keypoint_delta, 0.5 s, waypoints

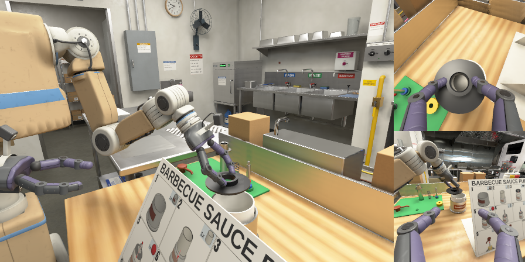R -241 198 412, 95 20 22, 22 0 -97, 75, tips 0 -46 146, 0 45 146. L 61 267 516, 55 79 -29, -47 1 -88, 45, tips 0 31 146, 0 -31 146. Camera 436, -1 28 96, 100 5 0

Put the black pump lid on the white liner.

R500500500499500505501500497t500500500i500500500 L509516476503499507493500478t500483495i500525492
